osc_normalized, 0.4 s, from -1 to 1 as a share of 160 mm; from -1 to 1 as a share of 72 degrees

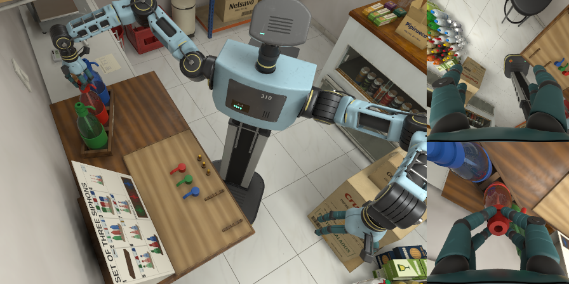R 172 -693 288, 0 0 -100, 8 100 0, 6, tips 20 -9 129, 19 12 130, -19 14 130, -19 -13 130. L 465 346 444, 0 0 -100, 0 -100 0, 112, tips 19 66 131, 19 -66 131, -19 -66 131, -19 66 131. Base. Camera 780 47 1165, -52 -14 -84, -35 94 7

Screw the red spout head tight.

[-0.004, -0.001, -0.004, -0.006, 0.002, -0.704, 1.00, 0.000, 0.000, 0.000, 0.000, 0.000, 0.000, 0.000, 0.000, 0.000, 0.000, 0.000, 0.000, 0.000, 0.000, 0.000, 0.000, 0.000, 0.000, -1.00, 0.000, 0.000, 0.000, 0.000, 0.000, 0.000, 0.000, 0.000, 0.000, 0.000, 0.000, 0.000, 0.000, 0.000, 0.000]
